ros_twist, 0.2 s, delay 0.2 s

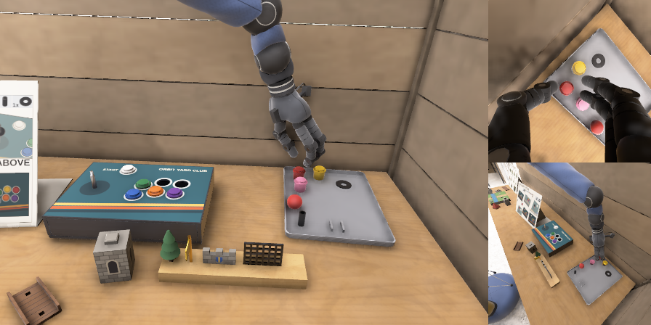R 305 -1091 78, -17 -33 -93, -98 9 15, 40, tips 0 -32 176, 15 31 178, -15 31 178. Base. Camera -149 -472 443, 65 -60 -47, -67 -75 3

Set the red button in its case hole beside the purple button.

twist: {linear: {x: -0.002, y: -0.001, z: -0.066}, angular: {x: 0.00, y: 0.01, z: 0.07}}
gripper: {position: 0.040}
thumb: {thumb_x: 0.000, thumb_y: 0.000, thumb_z: 0.000}
index: {index_x: 0.000, index_y: 0.000, index_z: 0.000}
middle: {middle_x: 0.000, middle_y: 0.000, middle_z: 0.000}
cmd_vel: {linear: {x: 0.000, y: 0.000}, angular: {z: 0.00}}
